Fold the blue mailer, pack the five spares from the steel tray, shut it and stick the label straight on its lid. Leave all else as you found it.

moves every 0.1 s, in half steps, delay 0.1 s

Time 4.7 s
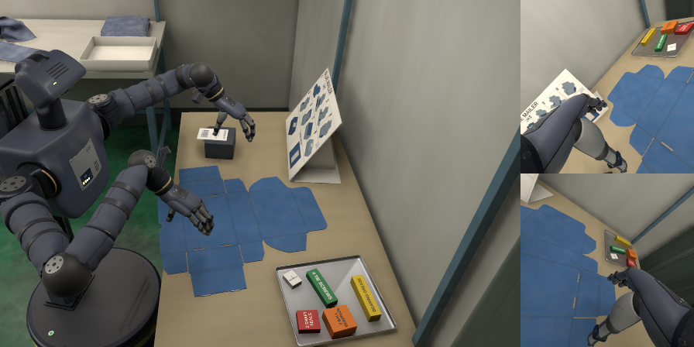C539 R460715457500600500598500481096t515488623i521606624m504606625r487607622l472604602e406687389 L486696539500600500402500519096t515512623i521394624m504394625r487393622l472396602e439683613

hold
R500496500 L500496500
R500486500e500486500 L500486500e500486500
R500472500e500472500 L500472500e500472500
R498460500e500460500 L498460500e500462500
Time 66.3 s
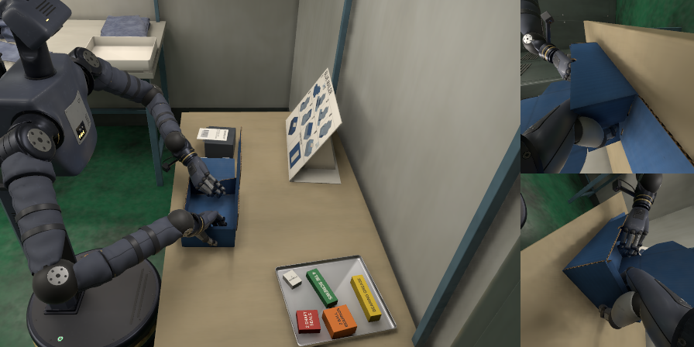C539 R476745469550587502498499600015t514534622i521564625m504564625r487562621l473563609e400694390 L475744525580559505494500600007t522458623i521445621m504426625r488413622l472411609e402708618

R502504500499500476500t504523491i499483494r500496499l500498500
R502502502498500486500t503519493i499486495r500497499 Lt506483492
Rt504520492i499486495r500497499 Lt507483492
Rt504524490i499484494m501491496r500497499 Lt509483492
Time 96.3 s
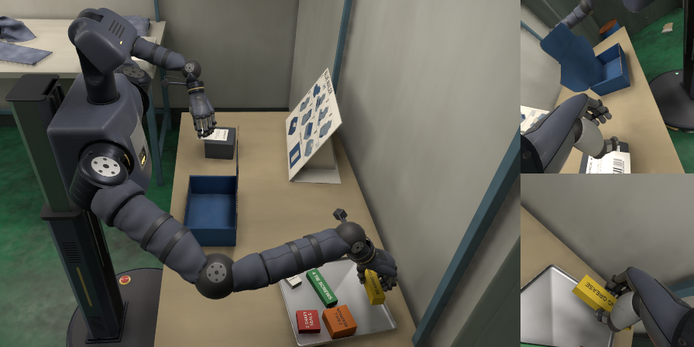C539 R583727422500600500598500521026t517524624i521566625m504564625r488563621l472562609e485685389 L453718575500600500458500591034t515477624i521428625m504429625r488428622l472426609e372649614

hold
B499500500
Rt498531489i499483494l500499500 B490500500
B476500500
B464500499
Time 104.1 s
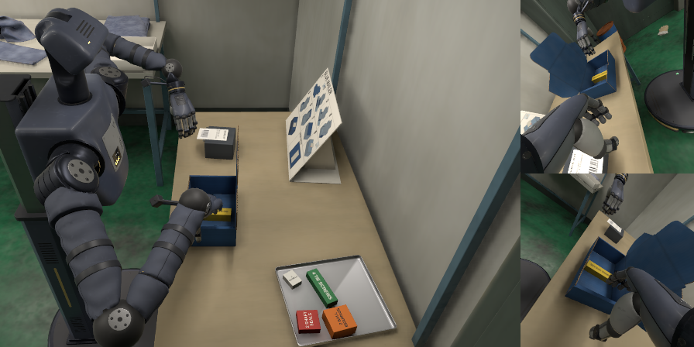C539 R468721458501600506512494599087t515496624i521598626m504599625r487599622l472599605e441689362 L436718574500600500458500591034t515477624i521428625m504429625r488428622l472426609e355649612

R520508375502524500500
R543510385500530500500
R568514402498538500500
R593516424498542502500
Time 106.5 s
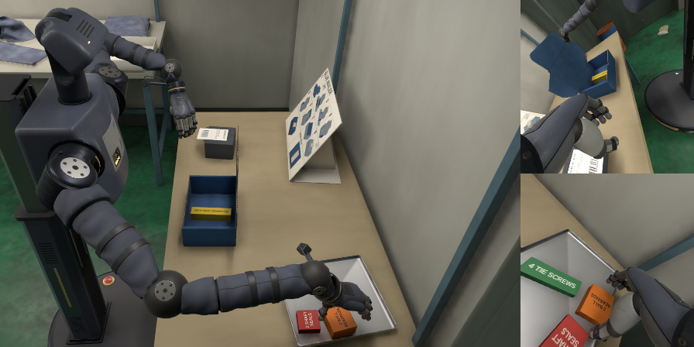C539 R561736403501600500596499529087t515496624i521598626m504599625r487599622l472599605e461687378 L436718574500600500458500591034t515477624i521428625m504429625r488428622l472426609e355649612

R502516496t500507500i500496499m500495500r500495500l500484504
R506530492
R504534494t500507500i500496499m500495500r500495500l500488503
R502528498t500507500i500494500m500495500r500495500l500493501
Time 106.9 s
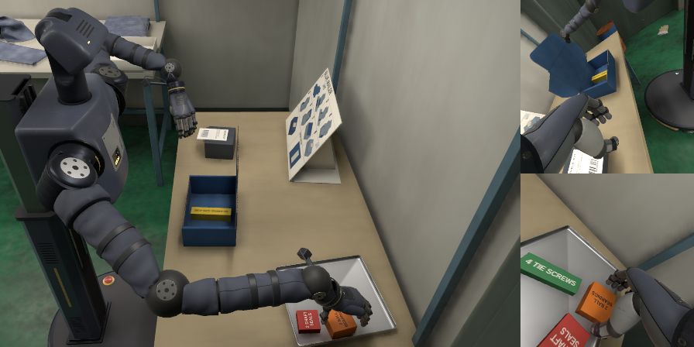C539 R562740402500600500596500529077t515502624i521594625m504594625r487595622l472584609e461688380 L436718574500600500458500591034t515477624i521428625m504429625r488428622l472426609e355649612

R500516500t500507500i500493500m500495500r500495500l500495500
Rt500506500i500493500m500495500r500495500
Rt500505500i500493500m500495500r500495500l500496500
Rt499500500i500498500m500495500r500495500l500495500
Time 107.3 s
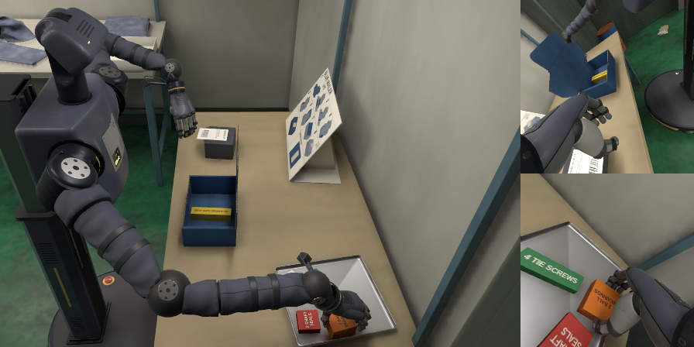C539 R562743402501600500596499529064t515508624i521587625m504588625r488588622l473578609e461689381 L436718574500600500458500591034t515477624i521428625m504429625r488428622l472426609e355649612

Rm500495500r500495500l500495500
Rt500508500i500495500m500499500r500499500l500507500
Rt501522498i500489500m500497499r500499500
Rt502534495i500484499m500494499r500497500
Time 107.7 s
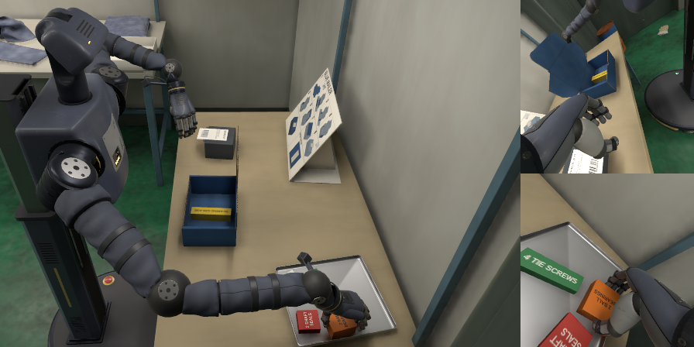C539 R562743402501600500596499529062t515508624i521585625m504586625r487586622l472579610e461689381 L436718574500600500458500591034t515477624i521428625m504429625r488428622l472426609e355649612

Rt502535494i499482499m500492499
R500496502t502534493i499481498m500491499r500496500l500499500
R502470502i499480498
R498438500500502502500i500480498m500490499
R478406501500508506500
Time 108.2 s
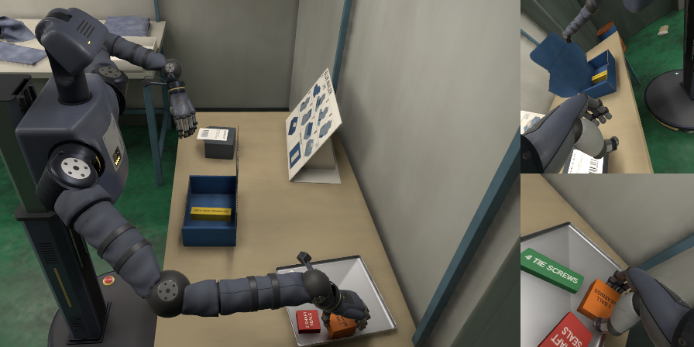C539 R562741402500600500596500530060t516511624i521586625m504586625r487586622l473581609e461689380 L436718574500600500458500591034t515477624i521428625m504429625r488428622l472426609e355649612

R452394503497516514500
R422408501497524522500
R400428502496530530500
R390444503496532534500e472466460
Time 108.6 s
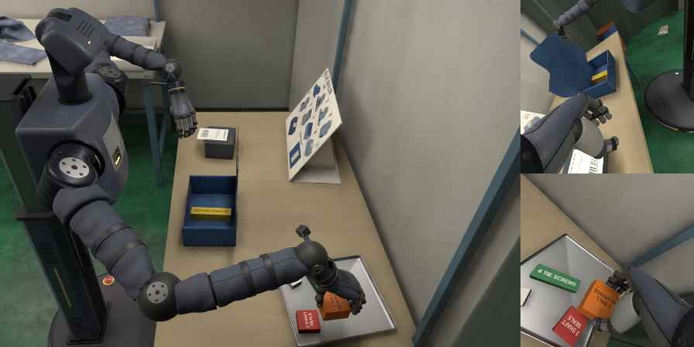C539 R553722402491600499598509519060t516511624i521586625m504586625r487586622l473581609e458682373 L436718574500600500458500591034t515477624i521428625m504429625r488428622l472426609e355649612

R389444507498532534500e476466466
R387448515500530532500e476474470
R386452525502530530500
R386454531502528528500
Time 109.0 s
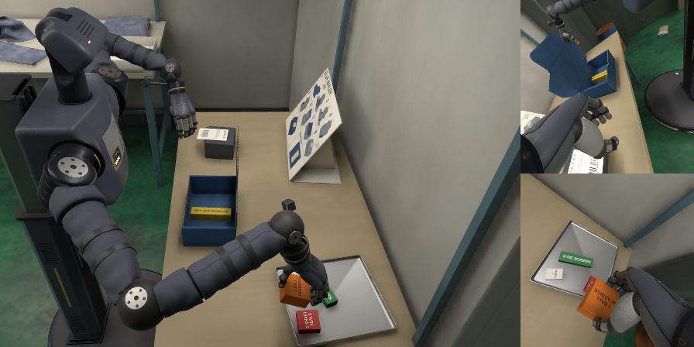C539 R528711404469595502595531496060t516511624i521586625m504586625r487586622l473581609e452676365 L436718574500600500458500591034t515477624i521428625m504429625r488428622l472426609e355649613

R387456537502526526500
R389462547505524522500e483480483
R392468557505522518500t500532493r501495500e483464481
R397472570503520514500e493464488
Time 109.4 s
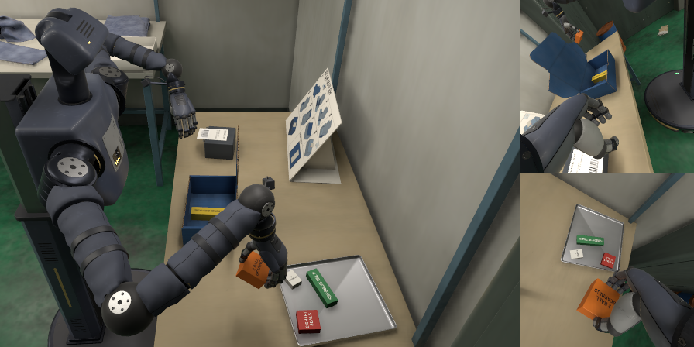C539 R504702412455588511586547479060t516511624i521586625m504586625r487586622l473581609e447673360 L436718574500600500458500591034t515477624i521428625m504429625r488428622l472426609e355649612

R403478580503516510500e506468498
R410486590502512504500e521468511
R418490599500508500500e537466520
R425496607500504496500e557460544
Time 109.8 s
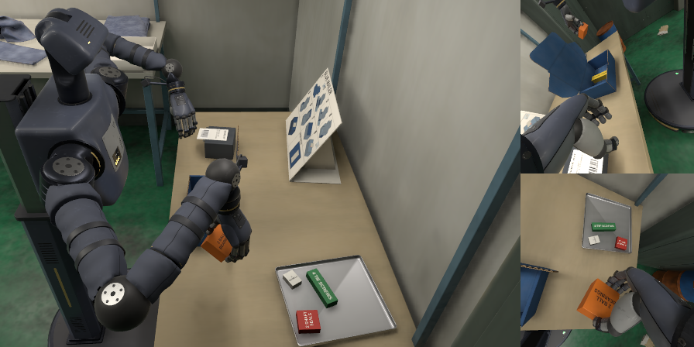C539 R483698428451585518580552469060t516511624i521586625m504586625r488586622l473581609e448665359 L436718574500600500458500591034t515477624i521428625m504429625r488428622l472426609e355649612

R433502612498500494500e574460563
R444508619497496490500e587454586
R452514621495494486500e593450612
R462520624493490482500e591452636
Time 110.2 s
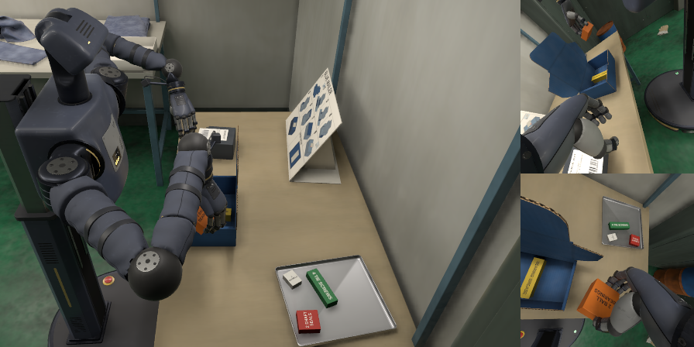C539 R469699452457589517583546468060t516511624i521586625m504586625r488586622l473581609e462657372 L436718574500600500458500591034t515477624i521428625m504429625r488428622l472426609e355649612

R470524624493488480500e578448653
R480528625493484478500e560456666
R488532623494482474500e541476669
R496536624496478472500e526500658
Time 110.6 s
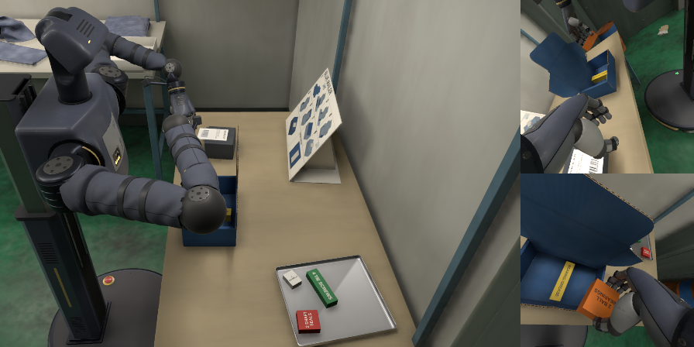C539 R463705478470595508591532473060t516511624i521586625m504586625r488586622l473581609e479646404 L436718574500600500458500591034t515477624i521428625m504429625r488428622l472426609e355649613

R504538621496474470500e509506649
R519546613498470470500e498514622
R530554602500468472500t499533493m501490499e494548592
R527570572501474480500e497594550 Le500502500
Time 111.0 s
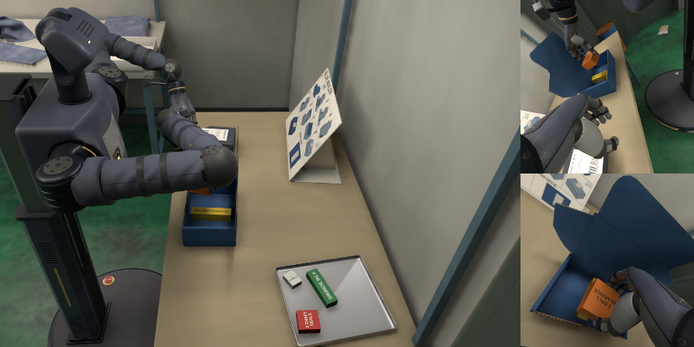C539 R464714503490599500599510491060t516511624i521586625m504586625r488586622l473581609e482647436 L436718574500600500458500591034t515477624i521428625m504429625r488428622l472426609e355649612

R520588537501484488500e495620518
R511594511e491628491
R504588500502498498500e481626483
R500570496e479602479
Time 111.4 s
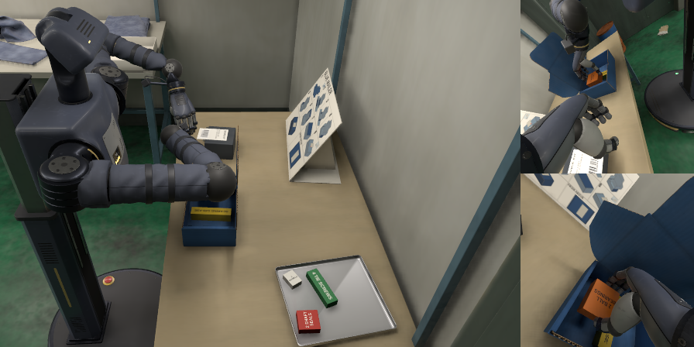C539 R469732514500600499600500504060t514511624i521586625m504586626r488587622l473581609e481669443 L436718574500600500458500591034t515477624i521428625m504429625r488428622l472426609e355649612

R500548496
R502522496
hold
hold
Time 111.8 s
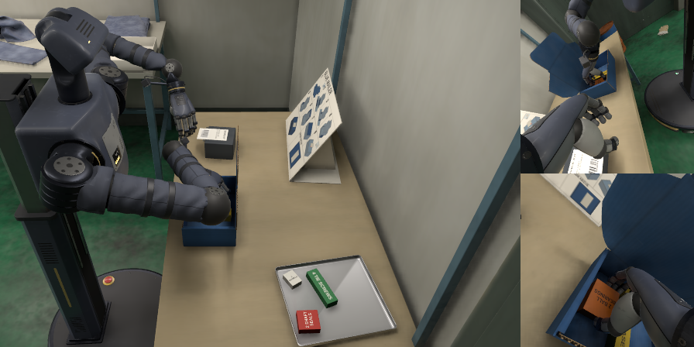C539 R469743514500600500600500504060t514511624i521586625m504586626r488587622l473581609e478683440 L436718574500600500458500591034t515477624i521428625m504429625r488428622l472426609e355649612

Rt502533493r500496500
hold
hold
R500500498
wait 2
R500502498t502525496i499485499m500492499r500497500
R500500498t500509500i500495500m500497500r500499500
Rt500499500i500501500m500501500r500501500l500501500
Rt500498500i500502500m500502500r500502500l500503500
Rt500498500i500503500m500504500r500504500l500503500
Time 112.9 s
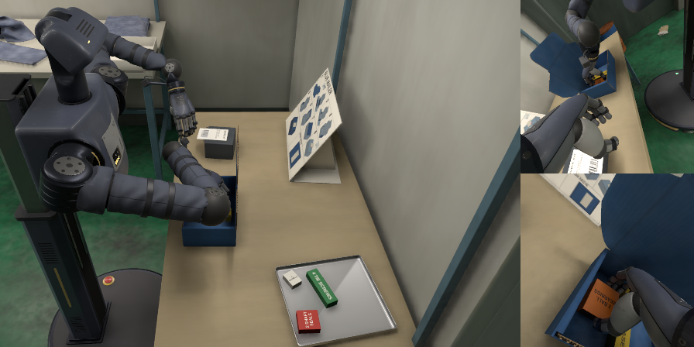C539 R469743513500600500600500504063t515509625i521587625m504587626r488588622l473582609e478683440 L436718574500600500458500591034t515477624i521428625m504429625r488428622l472426609e355649613

Rt500497500i500504500m500504500r500505500l500504500
Rt500487499i500511500m500511500r500511500l500509499
Rt500489500i500508500m500508500r500508500l500509498
Rt500493500i500503500m500503500r500503499
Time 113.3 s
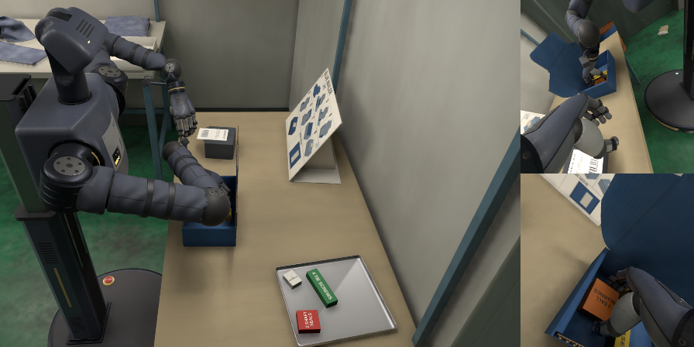C539 R469743513500600500600500504081t515500624i521596626m504596626r488597622l472591609e478683440 L436718574500600500458500591034t515477624i521428625m504429625r488428622l472426609e355649613

Rt500499500l500505498
R500496500
R500480500t500501500r500499500
R500456500
R500424498
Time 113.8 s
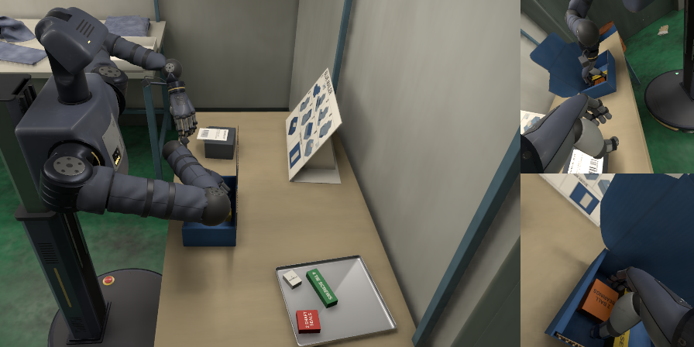C539 R469741513500600500600500504085t515497624i521596626m504597626r488597621l473597606e478683440 L436718574500600500458500591034t515477624i521428625m504429625r488428622l472426609e355649613

R499402492498498502500e518434497
R493414457495492512500e524406465
R485438419494488526500e521412417
R481464391494484534500e510448376
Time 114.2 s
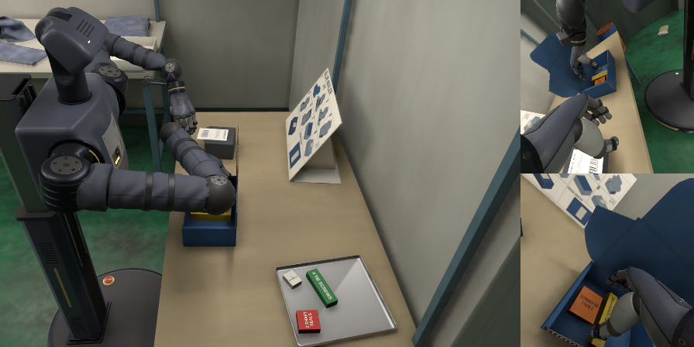C539 R469724510497600499600503506084t515497624i521596626m504597626r488597621l473597606e482670437 L436718574500600500458500591034t515477624i521428625m504429625r488428622l472426609e355649613

R480480380492482538500e495478363
R482490379490480535500e481490360
R486492379488478533500
R492494377486476529500
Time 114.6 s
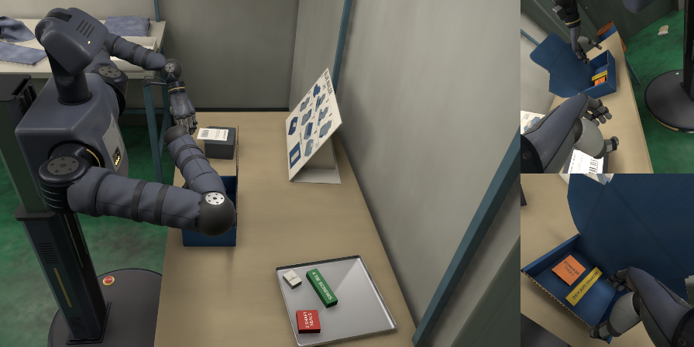C539 R464718486473596491594528518084t515497624i521596626m504597626r488597621l473597606e481663409 L436718574500600500458500591034t515477624i521428625m504429625r488428622l472426609e355649612

R498496378486476525500
R508498378487474517500
R520502381487470511500
R535508388490466501500
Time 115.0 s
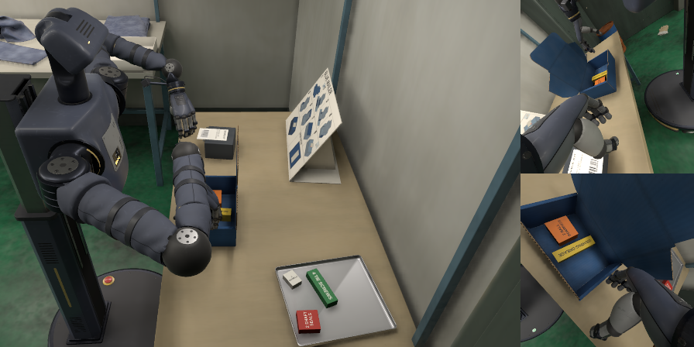C539 R463717459460589477584546530084t515497624i521596626m504597626r488597621l473597606e470661382 L436718574500600500458500591034t515477624i521428625m504429625r488428622l472426609e355649612

R553512395493462492500
R568514406499458484500
R581516417505454478500
R593520428510452477500
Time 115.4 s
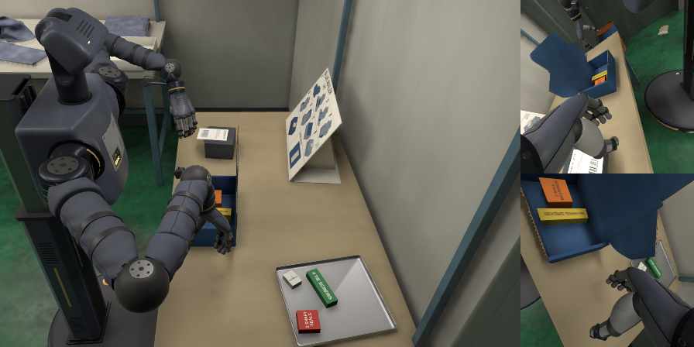C539 R474719436472589463574544550084t515497624i521596626m504597626r488597621l473597606e452661362 L436718574500600500458500591034t515477624i521428625m504429625r488428622l472426609e355649612

R600520436514452475500
R604520445518452477500
R606520449519452479500
R605518451519450481500
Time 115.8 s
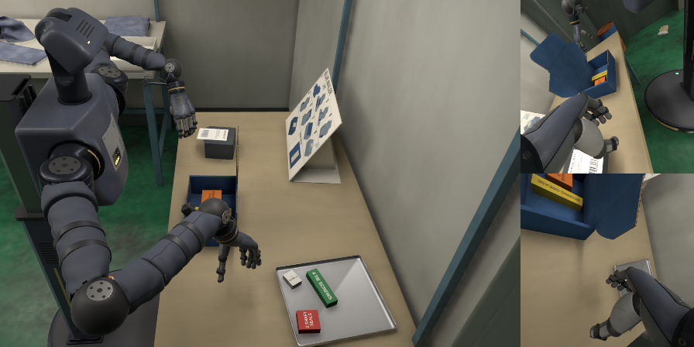C539 R495723422499595467558527577084t515497624i521596626m504597626r488597621l473597606e438662353 L436718574500600500458500591034t515477624i521428625m504429625r488428622l472426609e355649612

R605518453517450483500
R605516455517452485500
R603516452517452489500
R597518454513454491500e556522538
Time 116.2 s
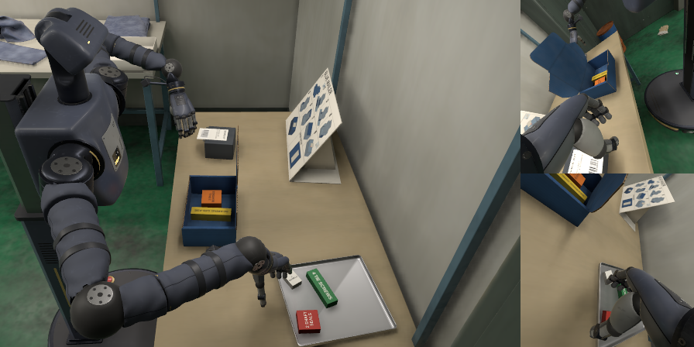C539 R518727412519597484529510595084t515497624i521596626m504597626r488597621l473597606e440665354 L436718574500600500458500591034t515477624i521428625m504429625r488428622l472426609e355649612

R589520458510458493500
R572528465508464495500
R546550477506478496500
R521554487502490496500
